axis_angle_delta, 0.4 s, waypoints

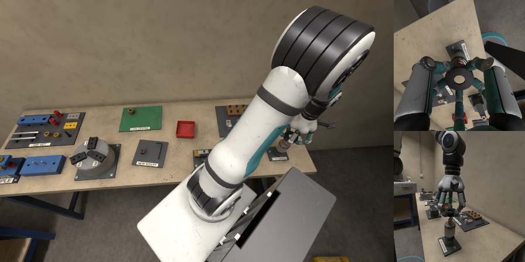R -2 -467 174, 0 1 -100, 44 90 0, 52, tips 0 -34 146, 33 -10 146, 21 27 146, -20 27 146, -32 -10 146. Camera -10 134 842, 40 -40 -82, -71 -71 0

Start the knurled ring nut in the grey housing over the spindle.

position: 0.1 -0.1 -3.5; gripper: 3.7; thumb: 0.0 1.9 -0.9; index: -2.7 0.7 -1.3; middle: -1.6 -2.4 -1.5; ring: 1.6 -2.4 -1.4; little: 2.7 1.0 -1.4
